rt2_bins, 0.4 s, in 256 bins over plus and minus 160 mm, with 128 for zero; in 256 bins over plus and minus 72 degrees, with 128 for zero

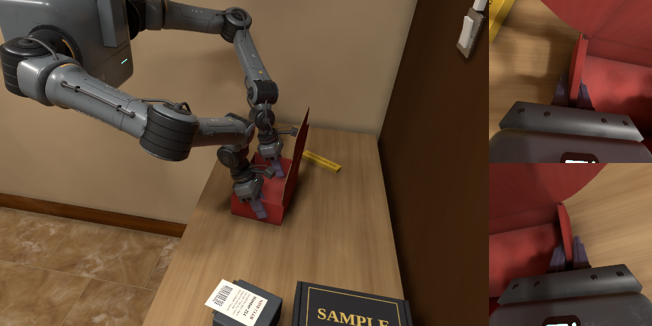R 539 -77 37, 47 -5 -88, -12 -99 0, 15. L 565 156 22, 38 -5 -92, -12 -99 0, 14. Base. Camera 614 -931 797, -13 81 -57, 98 19 4

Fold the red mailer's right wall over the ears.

0 128 128 114 128 128 128 229 128 128 128 128 128 128 229 128 128 128
